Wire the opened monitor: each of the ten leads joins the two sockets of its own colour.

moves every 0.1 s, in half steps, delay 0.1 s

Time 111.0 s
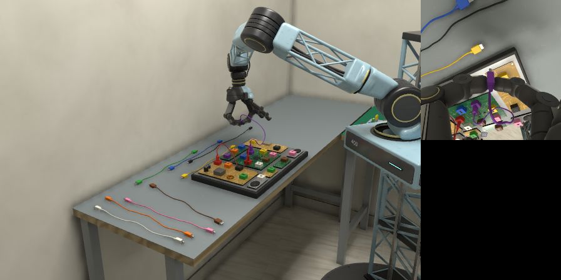C521 R533655702506599490590499544003t500485657i530626655m500511659r470626655e545541603

R456442384485464486500e510470425
R453448383485462486500e510478425
R454458385487464486500e510484431
R461484399489470487500e503496442
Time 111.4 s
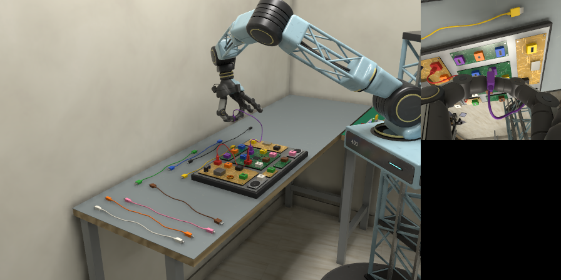C521 R523641675520597484573497568003t500485657i530626655m500511659r470626655e548532583

R468516418490474489500e494512458
R477558446493482492500e481532477
R487584469496490495500e474544492
R495592485497496499500e473546503
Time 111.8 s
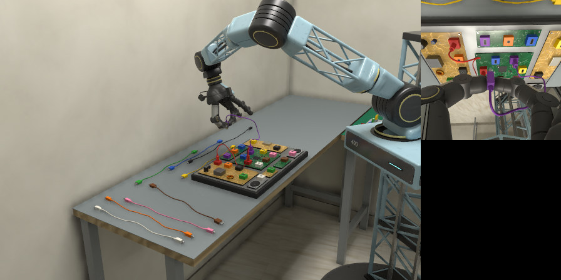C521 R518647660530594483560495580003t500485657i530626655m500511659r470626655e545538577

R499580496e477540508
R501556502e486528507
R500530500e493514504
R500512500e498506501
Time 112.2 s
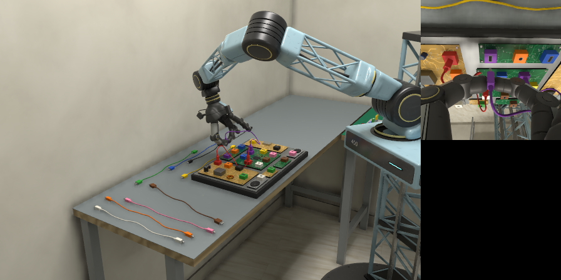C521 R517662659530594483559496580003t500485657i530626655m500511659r470626655e542544578

hold
hold
hold
hold
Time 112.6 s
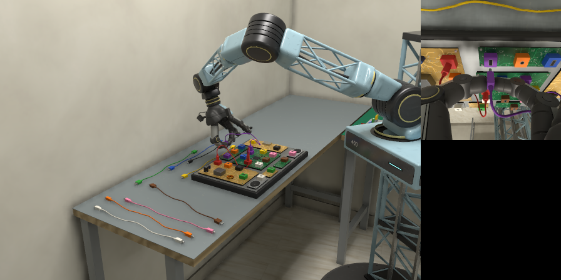C521 R517663659530594483559496580003t500485657i530626655m500511659r470626655e542544578

R499504498
R499510496500498500500
R499518496
R498520494500496500500
R501520496
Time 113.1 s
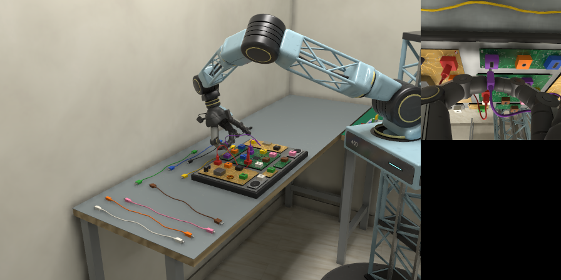C521 R517665658530594483559496581003t500485657i530626655m500511659r470626655e541545578

R501516496
R500512500
R500508500
hold
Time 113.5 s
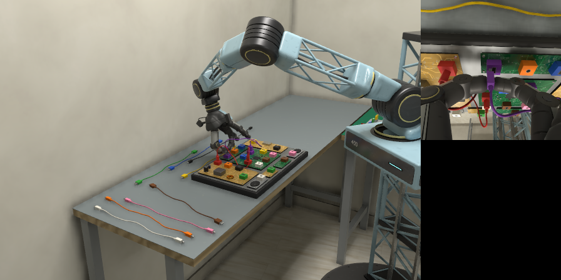C521 R517669657530594483558496582003t500485657i530626655m500511659r470626655e540547578

hold
R500504500
R500506500
hold
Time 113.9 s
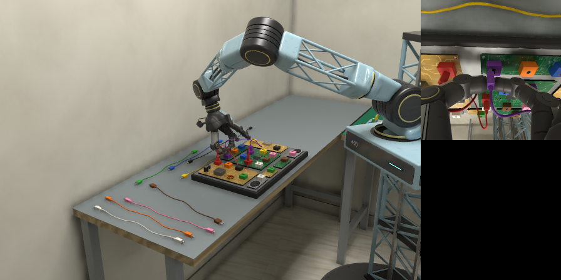C521 R517669657530594483558496582003t500485657i530626655m500511659r470626655e540547578

hold
R504502499501500504500
R506498500504500505500
R510498503503500503500
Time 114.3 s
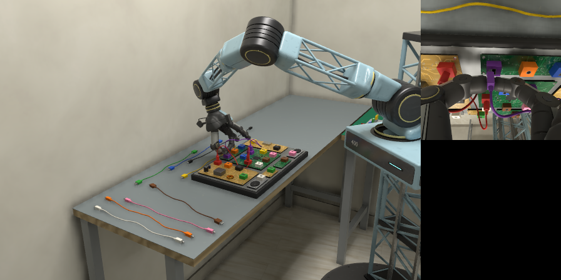C521 R517669657529594484558496582003t500485657i530626655m500511659r470626655e541546577

R506498506
R504502505
R503504501
R502506499
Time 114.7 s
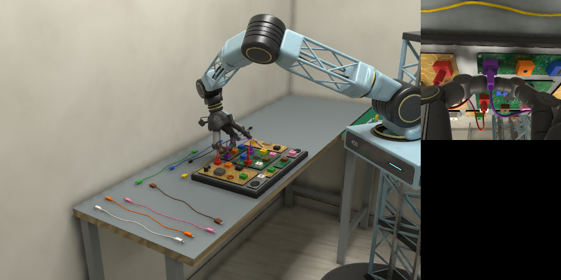C521 R518669658527595485558496582003t500485657i530626655m500511659r470626655e541545577

R500506500
hold
hold
R502510499
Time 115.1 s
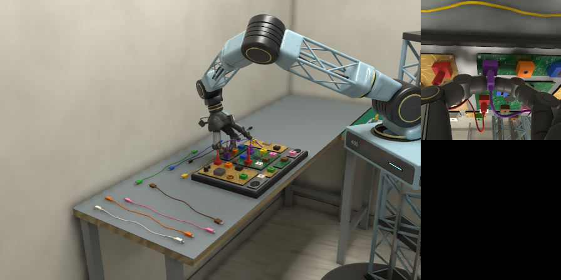C521 R518670658527595485558496582003t500485657i530626655m500511659r470626655e541546577

R502518499
R502522499
R504524499
hold
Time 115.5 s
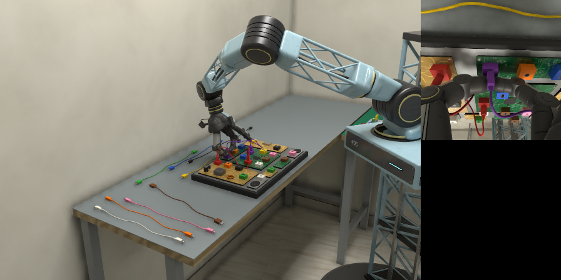C521 R519671658527595485558496582003t500485657i530626655m500511659r470626655e541546578

hold
R504510499t500496501i500498502m500506501r500499502e496510495
R504504499t500492501m500511501
Rt500487501m500516501
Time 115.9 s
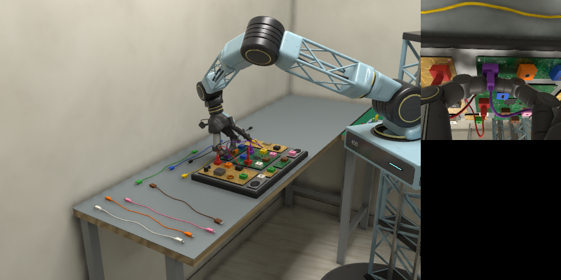C521 R519672658527595485558496582008t500483656i530625656m500514659r470626656e540547577

R502500499t500483502m500518501
R500498500t500483502m500509500
R498496501t500486502m500502500
R495486504501500502500t500491501
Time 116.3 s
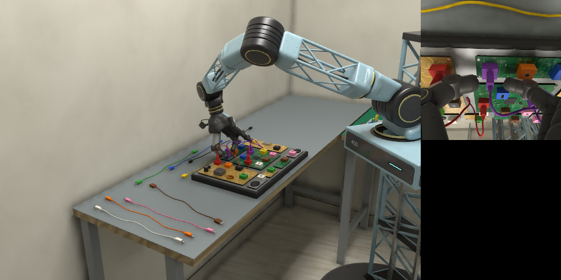C521 R519671658527595485558496582039t500467658i530625657m500529660r470625657e541547577

R491474505501500504500
R488458508504500507500t500498501
R485446512506500511500t500505500
R485440512509500514500t500508499e524456483
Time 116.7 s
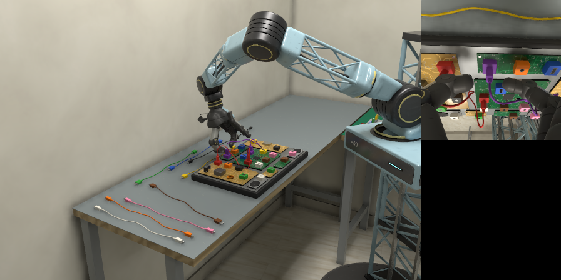C521 R517665660524596487558497581042t500462659i530625657m500528660r470625657e542543577

R485444512509500514500e523460480
R487458506506500511500
R494472506504500507500t500503500
R497488503
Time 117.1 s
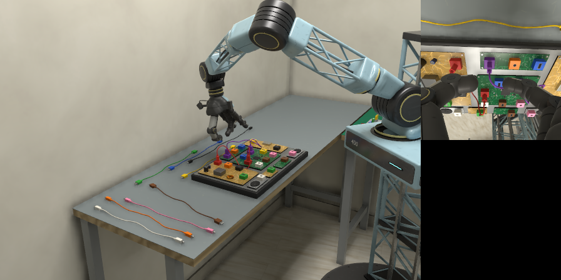C521 R514654662515599492558498581035t500469658i530625657m500527660r470625657e547535574

R499496498501500502500
R500500500
hold
R500496500m500499500
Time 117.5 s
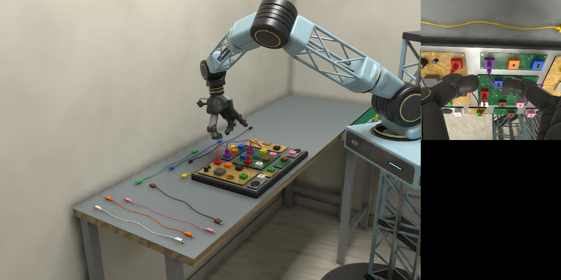C521 R513653662514599493558498581033t500471658i530625657m500527660r470625657e548533573

R500486500t500501499m500497499
R500468500t500509496i500497502m500485494r500497502
R501444496500496500500t500502500i500500499m500498500r500500499
R500426487500490500500t500506498i500499501m500491497r500499501
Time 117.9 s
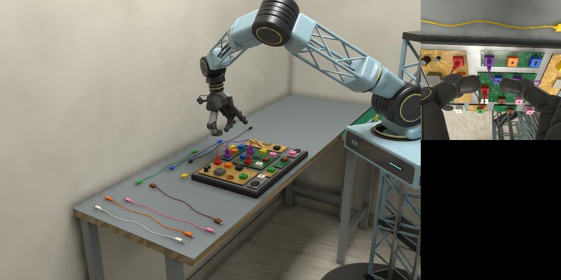C521 R513649662514599493558498581022t500474656i530623659m500520657r470623659e549531573

R497424467501476502500t500498502i500503498m500506504r500502498e536456464
R495438442501460502500m500505502r500501499e544454449
R492464414501442502500
R489486396501426502500m500503501
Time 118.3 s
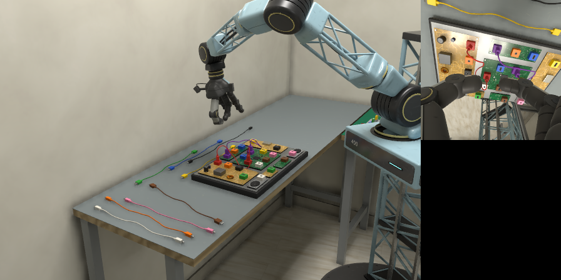C521 R512634651513599497533499595026t500474658i530624657m500524660r470620661e560519563

R490504385501418504500r500503497
R489514381501416504500r500503497
R491524381499416504500r500503497e556462455
R489534381497416503500r500503497e549470464
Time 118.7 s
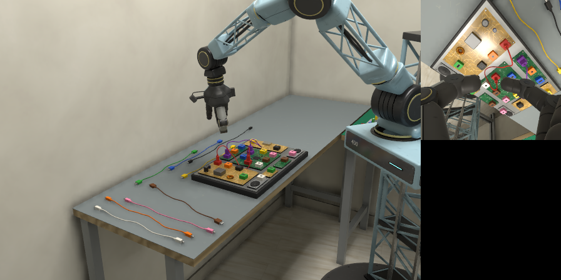C521 R510636629510599504479498598028t500473658i530624658m500525660r470619662e571511554

R489546381497416503500r500506494
R489554381497416503500
R491556381497416503500
R491558381494416502500
